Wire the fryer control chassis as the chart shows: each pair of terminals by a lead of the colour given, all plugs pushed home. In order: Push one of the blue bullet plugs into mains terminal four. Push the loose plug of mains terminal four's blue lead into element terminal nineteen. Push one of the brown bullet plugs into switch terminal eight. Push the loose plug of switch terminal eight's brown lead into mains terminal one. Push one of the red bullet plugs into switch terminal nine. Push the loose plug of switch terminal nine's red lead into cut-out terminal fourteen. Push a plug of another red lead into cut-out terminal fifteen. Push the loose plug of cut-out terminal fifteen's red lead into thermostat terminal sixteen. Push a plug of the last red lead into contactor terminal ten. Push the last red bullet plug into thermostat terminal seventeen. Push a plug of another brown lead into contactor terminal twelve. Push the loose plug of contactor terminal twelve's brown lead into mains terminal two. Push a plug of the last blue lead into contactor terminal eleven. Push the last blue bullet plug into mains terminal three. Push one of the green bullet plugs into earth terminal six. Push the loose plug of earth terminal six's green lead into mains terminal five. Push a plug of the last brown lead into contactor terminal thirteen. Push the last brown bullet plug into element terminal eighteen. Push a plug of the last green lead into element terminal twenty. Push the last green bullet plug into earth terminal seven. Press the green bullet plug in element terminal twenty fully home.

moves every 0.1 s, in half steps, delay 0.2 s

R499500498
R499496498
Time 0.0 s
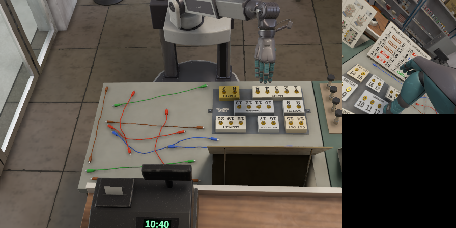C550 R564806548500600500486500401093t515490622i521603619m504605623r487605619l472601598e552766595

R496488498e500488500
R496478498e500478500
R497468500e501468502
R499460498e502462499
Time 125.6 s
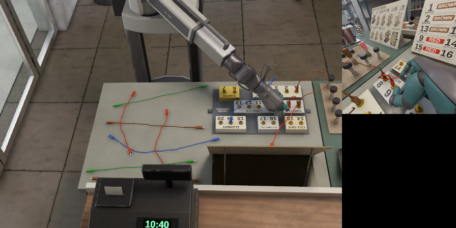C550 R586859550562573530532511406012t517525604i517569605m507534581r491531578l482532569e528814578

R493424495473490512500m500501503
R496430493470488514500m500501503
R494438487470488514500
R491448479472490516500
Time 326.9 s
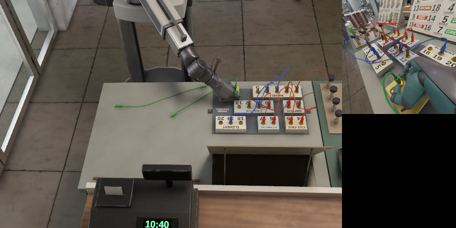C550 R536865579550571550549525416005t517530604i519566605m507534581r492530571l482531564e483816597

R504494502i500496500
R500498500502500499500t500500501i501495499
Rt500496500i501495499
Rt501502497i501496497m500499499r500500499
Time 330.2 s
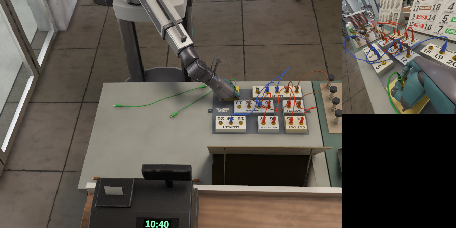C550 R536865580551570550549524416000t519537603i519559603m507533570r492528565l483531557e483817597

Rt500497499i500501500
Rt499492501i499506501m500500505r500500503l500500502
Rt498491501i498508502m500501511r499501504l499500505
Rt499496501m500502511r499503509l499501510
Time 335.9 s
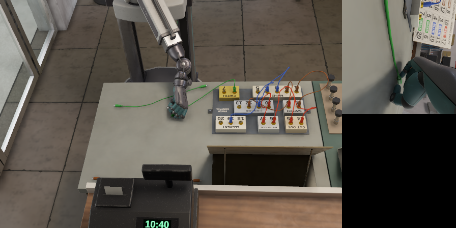C550 R462874555433564462550500413008t517529604i518566605m506537586r492531578l482532571e470826616

R497506497503500497500
R497506497503500497500t500504500
Ri501495500
R497508500503500497500t501502500
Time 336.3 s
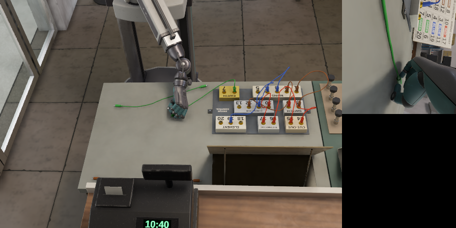C550 R462874554434565462550500413004t517532604i518565605m506537586r492531578l482532571e470826615

Rt501502500i501495499
R497508500503500497500t500502500
Rt500502500
Rt500502500i501495499
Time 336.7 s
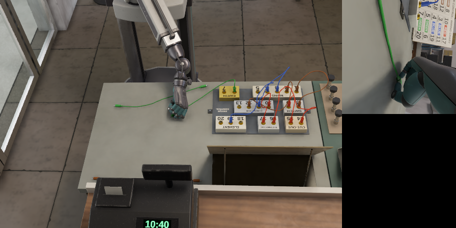C550 R462874554435567463550500413001t518535604i518564605m506537586r492531578l482532571e469826615

Rt500502500
Rt500502500
Rt500502500i501495499
hold
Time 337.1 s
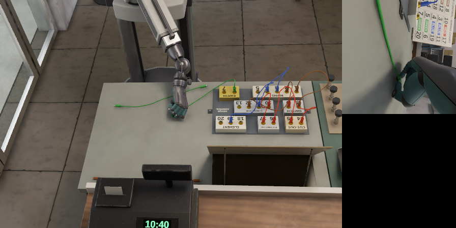C550 R462874554436567463550500413000t517537604i518564605m506537586r492531578l482532571e469825615

hold
R496508501502500499500t500498499i500499499
Rt501502497i501494497m500499498r500500497l501500499
Rt501507495i502490494m500498496r500499496l501499496
Rt501509495i502488494m500498496r500499496l502499496
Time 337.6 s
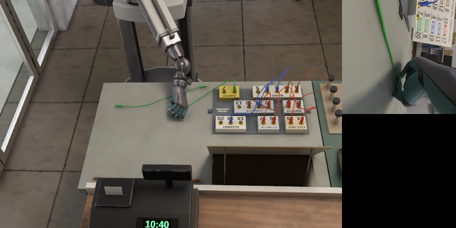C550 R462874554436568463550499413000t517538604i518564605m506537586r492531578l482532571e469825615

Rm500498496r500499496l502499496
Rm500498496r500499496l502500496
R497504500m500499496r500499496l501499496
R497500500m500499496r500499496l501499496
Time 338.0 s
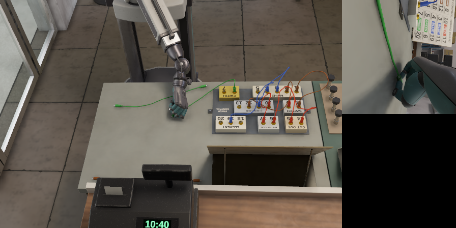C550 R462874554437568463550499413000t518539602i519561603m506535583r492530575l483531567e469825615

R497498500t502508496i502490496m500499496r500499496l501500496
R497492500m500499496r500499496
R500484500t501506497i501494498m500499496r500499496
R501478502t500503498i500497499m500499496r500499496l500500498
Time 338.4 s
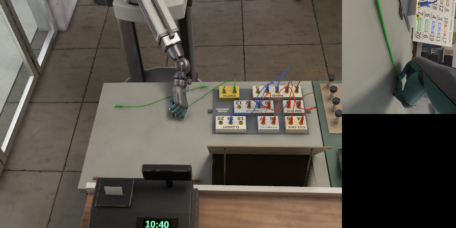C550 R462874554436568463550500413000t517539603i519561603m507533578r492529571l484530561e469825615

R501482502m500500496r500500496
Rl500501499
Rt500505498i501495498m500501498r500500497
hold
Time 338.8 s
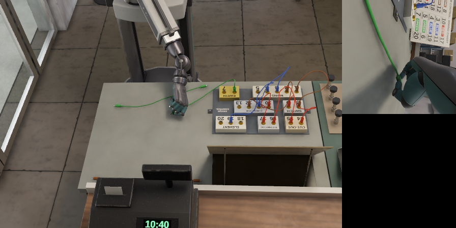C550 R463871555436568464550500413000t518538603i518561604m507532573r492528567l484530558e469822616

R497500500
R502486499499500498500
R510468497497500497500
R523452486497500490500
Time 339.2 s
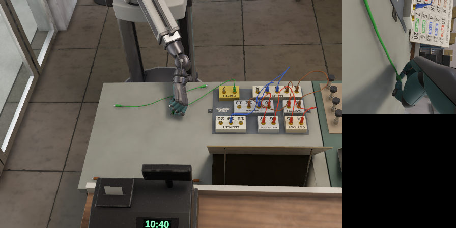C550 R463870555436568464550500413000t517538603i519561605m507533570r492528565l483531556e469821616

R534440469496502483500
R541430461496506477500
R545422463497506471500
R549422475498504466500t501505497i501495497r499501498
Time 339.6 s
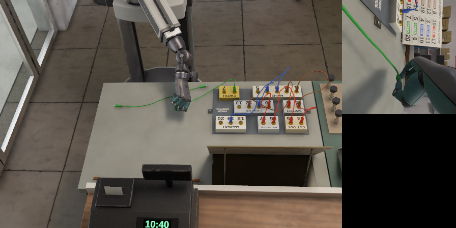C550 R468860552441572462549494413000t517539603i519561605m507533570r492528565l483531556e471813614

R558430486499504464500
R566444498503502463500t501506496i501494496
R572458508506498464500t501508496i501493496
R574472517509496464500t501509495i501492495
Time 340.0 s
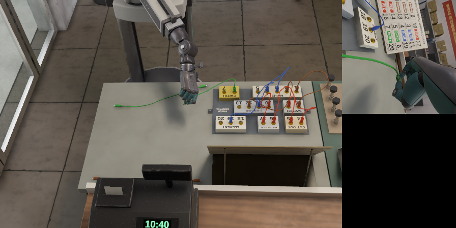C550 R481844546459584464542482411000t518538603i519561604m507533570r492529564l483531556e475799609

R572484524512496464500t502510494i502491495
R568494529513496466500t502511494i502490495
R566500533516496466500
R565502535519496466500
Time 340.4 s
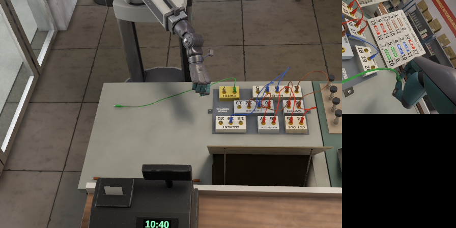C550 R498837550483594469538477410000t518539603i519560604m507533570r492529564l483531556e480791610

R562502534520496468500t501511493
R562502537520494468500
R560502538520496468500
R559502540520496468500
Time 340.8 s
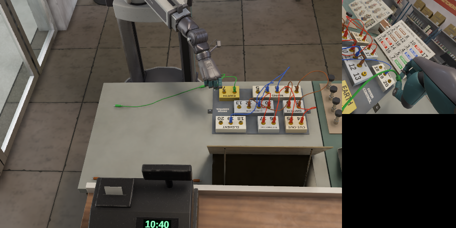C550 R514837558508598482535480408000t518539603i519560604m507533570r492529564l483531556e484790612

R557502541520496468500
R565504535521496469500
R576506526523496468500
R585510518524494470500
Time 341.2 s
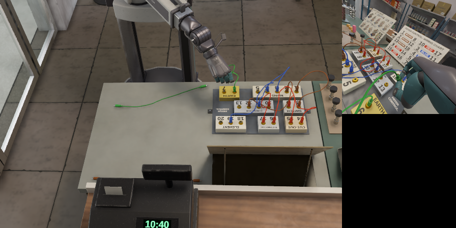C550 R527837567529596495534485407000t518539603i519560604m507533570r492529564l483531556e486791614

R588514515524494472500
R585532515525496474500
R574554514528498477500
R553570508526500484500
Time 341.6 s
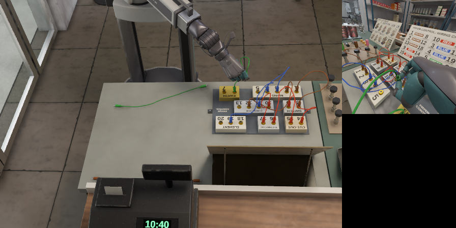C550 R549839574551585513534494406000t518539603i519560604m507533570r492529564l483531556e495795611

R529578504522502492500
R511572501517502499500
R503556500510500502500
R497532500
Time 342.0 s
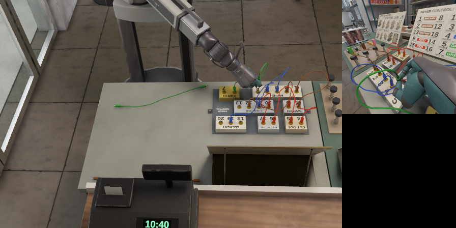C550 R562852577561574528534507406000t518539603i519560604m507533570r492529564l483531556e504808606

R497512500t502509494i502492496
Rt502506496i501495498
Rt501505497i500496498
hold
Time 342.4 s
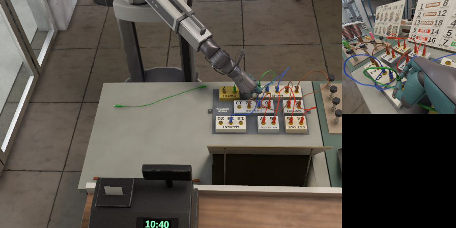C550 R562860577560573531534512407000t518539603i519560604m507533570r492529564l483531556e505815605

hold
hold
R493506498504500499500i501495497
R490512498507500499500t501506496i501494497
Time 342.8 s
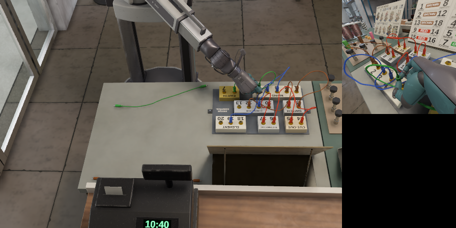C550 R562860577560573531534512407000t518539603i518561605m507533570r492529564l483531556e505814605

R493512498
R496510498
R497510500
R499510498t500505497i501493496
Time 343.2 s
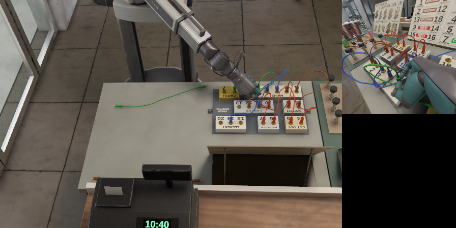C550 R561862577560572534534514407000t518539603i518561605m507533570r492529564l483531556e504816604

R499508498t500506497
R499506498t500508496i502492495
Rt500510495i502491495
Rt501511494i502490494
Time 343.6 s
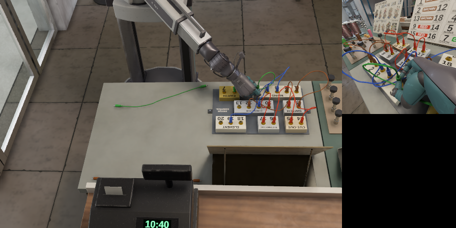C550 R561864577561572533534514407000t518538603i519560603m507533570r492529564l483531556e504817604

Rt501513493i502489494
Rt501514492i502488493
R499506498
R499512498i500488493
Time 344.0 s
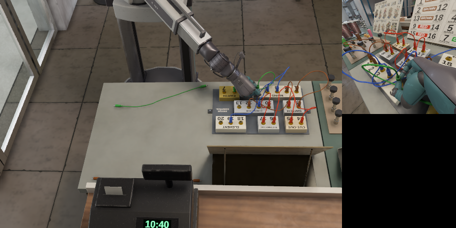C550 R561864577561572533534514407000t519538603i520559603m507533570r492529564l483531556e504818604

R499512498
hold
hold
Rt501515491
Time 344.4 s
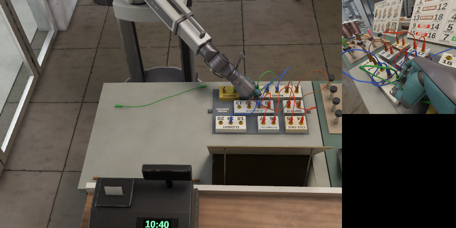C550 R561865577561572533534514407000t518538603i521558603m507533570r492529564l483531556e504818603

R500506500t500512493i501490495m500500502r500501500l500500502
R500504500t500504498i500497498m500501508r500500504l501499505
R500502500t499495500i499505502m500502510r500501510l500501511
R501500502t499492502i499507503m500501511r500501507l499501511
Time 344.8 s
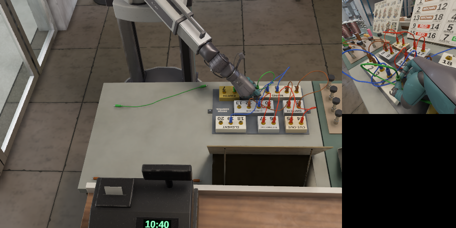C550 R561865577561572533534514407000t519538603i520558603m507533570r492529564l483531556e504818603

Rt499492503i499507503m499503509r500501504l499501508
Rt500496500i499504501m499502507r499501503l500501505
Ri500501500m500501503r499501503
Rm500501501r499501503
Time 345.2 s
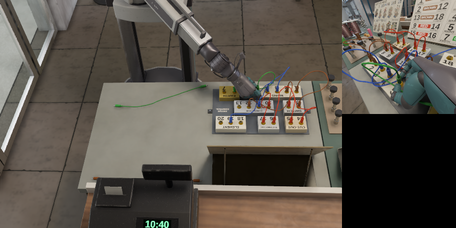C550 R562865577560572533534514407004t517531605i518565605m507535583r492530574l482531567e504818604

hold
hold
R500494497501500502500t500503500i500496499
R502492496t499505500i500495499
R500494497t500504500i501495499
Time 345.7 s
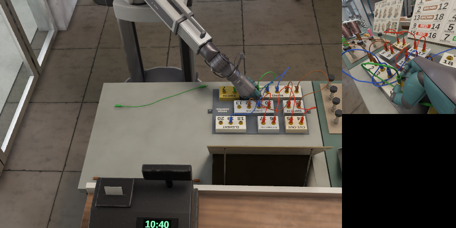C550 R562865577560572534534514407007t518530604i518566605m506536586r491531578l482532570e504818604

Rt500503500i501495499
R497498497500500497500i500495499
Rt500502500i499500500
Rt501508496i502491495m500499499r500500498l501500499
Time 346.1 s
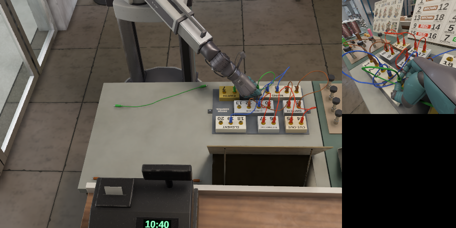C550 R562864577560572534534515407000t518534604i519560604m506537586r491531578l482532570e505817603

Rt502518489i504482487m500498496r501499496l501499497
Rt504524482i506477480l502499496
Ri505478481m500498496r500499496l502499496
R499504498t503524483m500498496r500499496l502500496
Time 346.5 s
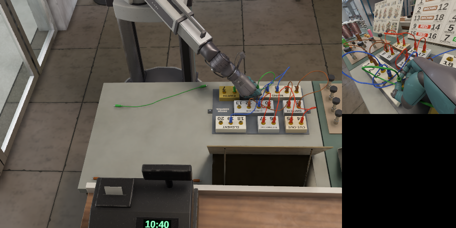C550 R562864577561572534534515407000t518536604i519557603m506535584r492531576l482531568e504817603

R500514500m501499496r500499496l501500496
R501522502t503524482m501499496r500499496l501499496
R501528502i505478481m500499496r500499496l501499496
R501526502m500499496r500499496
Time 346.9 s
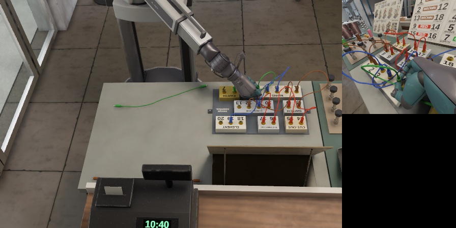C550 R562864577561572534534514407000t519537604i519557603m507533579r492530572l483531563e505818603

R500518503m500499496r500499496l500500498
Rm500499496r500499496
hold
Rm500500497r500500497l500501499
R500512503
R500504503
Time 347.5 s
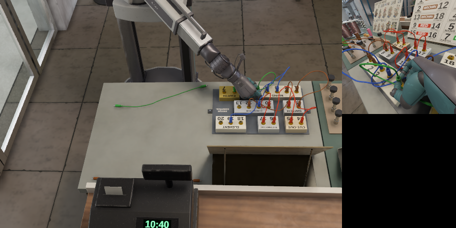C550 R562866576561572533534514407000t520536604i520557602m507532572r492528566l483530558e505819603

R500500503
Rm500501499r500501498
hold
hold
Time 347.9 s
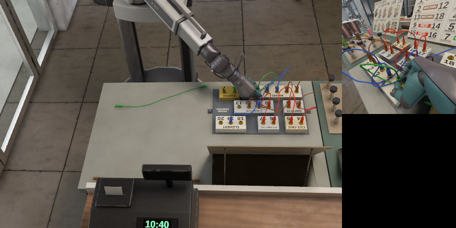C550 R562865577561572534534515407000t519537604i519557603m507532570r492528565l483531557e505819603

Ri505478482
R498504501t501517489i503485489m500500504r499500503l501500503
Rt499504497i500499498m500501506r499501506l500500505
R498502501t498493501i498509502m499503514r499502512l499501512
Rt498491501i498510502l500501507
Rt498490502i499509502r500502507
Rt500496500i500504501m500501504l500501502
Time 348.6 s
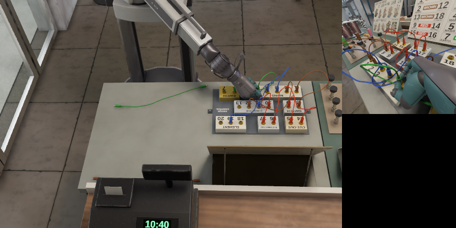C550 R562865577561572534534515407000t519536604i519560603m507534577r492530571l482531563e505819603

Rt500500499i500500501l500501504
R497500497500500500500i500499500
R492494496t500498499i499502500
R481480493499504498500
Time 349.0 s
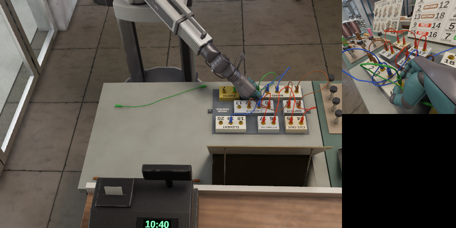C550 R562866577560572534534515407010t517528605i518568605m506536586r492532578l482532568e505819603

R470460489496506495500l500500501
R466436487492506494500
R470418489489504493500
R481406493485500497500
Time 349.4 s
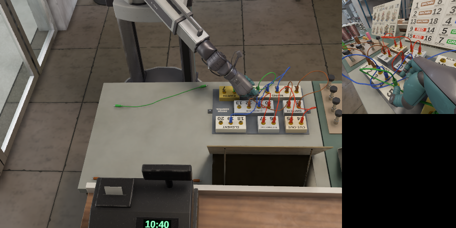C550 R559861576562572531532513406012t517526604i517570606m506536586r492532579l482532570e501815604

R486402493482496500500
R481404490480498501500
R465422480480500504500
R439458464484504508500
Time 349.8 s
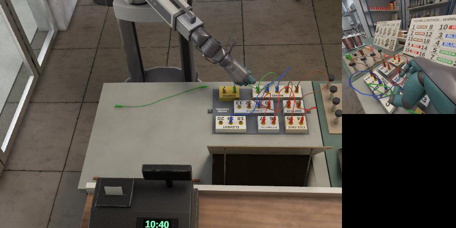C550 R553838573563574522532500405012t518526604i517570606m506536586r492532579l482532570e496800607

R421486451487510513500
R413500448489512515500
R411504449488510517500
R410506447490510519500
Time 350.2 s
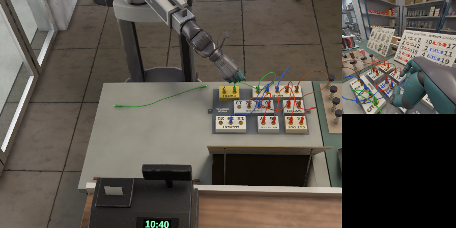C550 R539831565558581510528491405012t518526604i517570606m506536586r492532579l482532570e488791607

R410506447491512520500
R411506449489512522500
R411506449489510522500
R410506447491510523500
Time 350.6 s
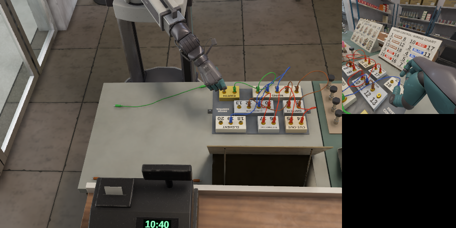C550 R519832553546589499522487403012t517526604i517570606m506536586r492532579l482532570e477789602

R411506446492510525500
R413506448490510526500
R410506447490510526500
R410506447493510526500
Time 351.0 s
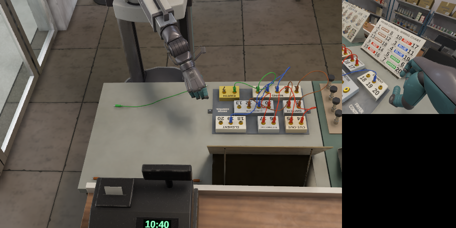C550 R499833542530595490518484403012t517526604i517570606m506536586r492532579l482532570e468788597

R411506449495508528500
R411506449495508528500
R410506447495510528500
R411506446495510528500
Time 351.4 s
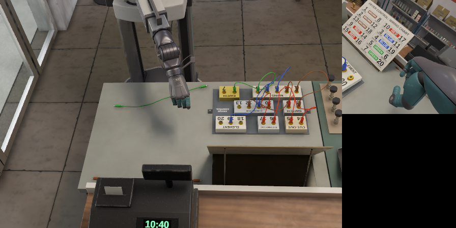C550 R482834532513598484516482403012t517526604i517570606m506536586r492532579l482532570e461787590

R411506446495508528500
R411506449496508527500
R411506449497508528500
R410506447497508528500
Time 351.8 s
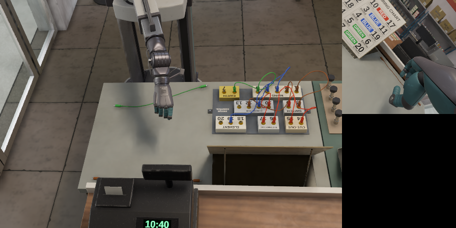C550 R459835520489597480513481403012t517526604i517570606m506536586r492532579l482532570e454788582

R411506446497510528500
R413506448499510527500
R413508448500508526500
R413508448502508527500
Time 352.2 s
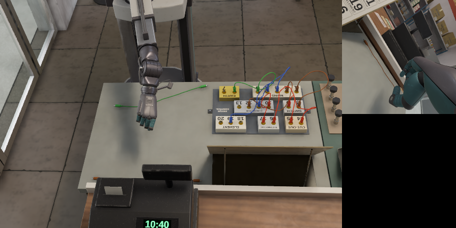C550 R439836508468593480510482402012t517526604i517570606m506536586r492532579l482532570e446790571

R410506447500508526500
R410506447500508526500
R411508449502508524500
R413510448502508524500
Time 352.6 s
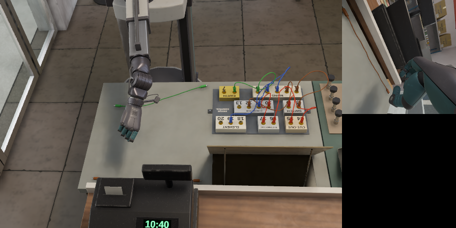C550 R419837498450585483507485401012t517526604i517570606m506536586r492532579l482532570e438793559

R413512448502508522500
R414516449504506520500
R418528451504506520500
R427548456508506519500
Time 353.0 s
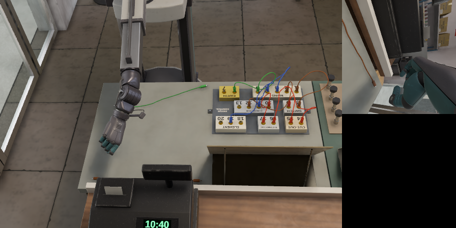C550 R399839487436576489504488401012t517526604i517570606m506536586r492532579l482532570e429797546

R444566463510504518500
R465576477510500515500
R481574490510498510500
R491558495508498506500
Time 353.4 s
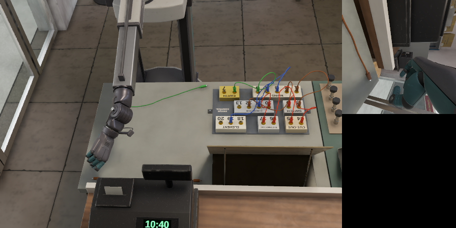C550 R385847479427568495501494400012t517526604i517570606m506536586r492532579l482532570e421807534

R495538497505500503500
R499518498
hold
hold
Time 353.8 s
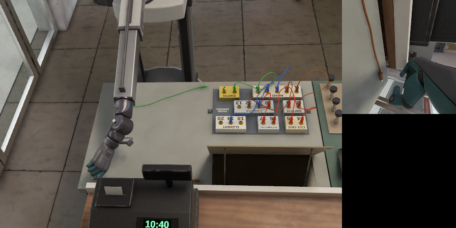C550 R382861477423564499502500400012t517526604i517570606m506536586r492532579l482532570e420818530

R499512498t500501500i500499500
R499526498500498500500t500502500i500498499
R496536498500496500500t500508498i501491497m500499498r500499497l500500498
R496542498t500502500i500498500m500500501r500500499l500500501
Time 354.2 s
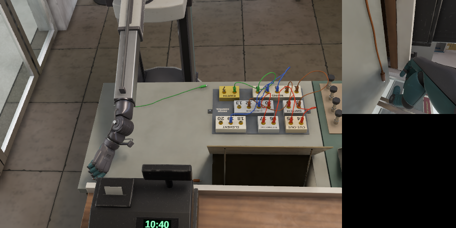C550 R383863477423564499502500400012t517526604i517570606m506536586r492532579l482532570e420820530

R497542500500498500500t500505499i501494498m500500499r500499498l500500499
R500534500t500498501i500502501m500501501r500500501l500500501
R500524500
R500516500
